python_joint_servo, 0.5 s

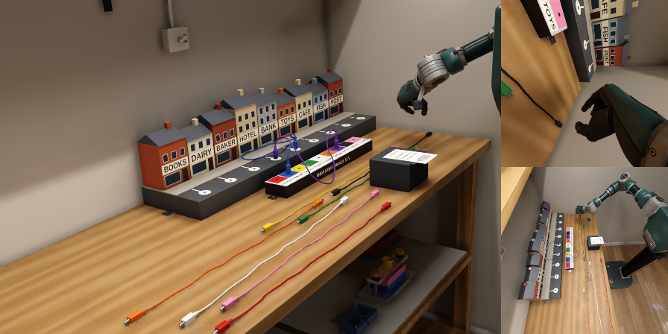R joints 97 76 -123 102 24 -60 44, 526 -508 96, -2 -68 -74, 100 -2 -1, 13, tips 15 27 124, 15 67 126, 6 43 74, -10 40 66, -22 39 60. Torso joints 693. Base. Camera -220 1153 550, 62 -71 -32, -77 -64 -8
arm.servo_j([1.691, 1.327, -2.146, 1.780, 0.427, -1.039, 0.765])
arm.gripper.move(0.013)
arm.move_thumb(0.015, 0.027, 0.124)
arm.move_index(0.015, 0.067, 0.126)
arm.move_middle(0.006, 0.043, 0.074)
arm.move_ring(-0.010, 0.040, 0.066)
arm.move_little(-0.022, 0.039, 0.060)
torso.move(0.693)
base.move(0.000, 0.000, 0.000)

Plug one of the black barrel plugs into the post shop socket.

arm.servo_j([1.604, 1.325, -2.159, 1.715, 0.342, -1.020, 0.874])
arm.gripper.move(0.012)
arm.move_index(0.015, 0.067, 0.125)
arm.move_little(-0.021, 0.039, 0.060)
base.move(0.000, 0.000, -0.001)
